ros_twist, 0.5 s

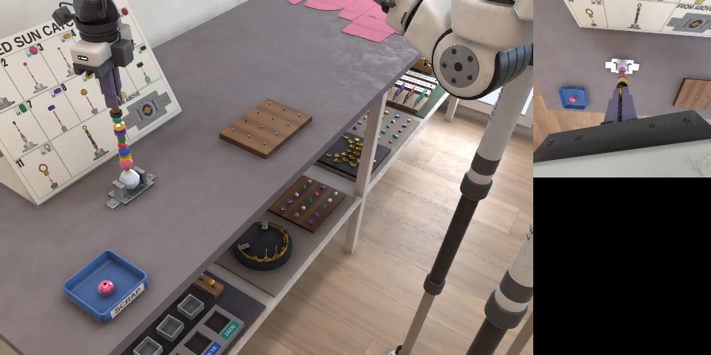R 823 -3 218, 0 0 -100, -15 -99 0, 3. Camera 448 711 696, 10 -75 -65, -99 -16 3

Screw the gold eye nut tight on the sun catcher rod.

twist: {linear: {x: -0.001, y: 0.000, z: 0.000}, angular: {x: -0.01, y: -0.01, z: -0.05}}
gripper: {position: 0.036}
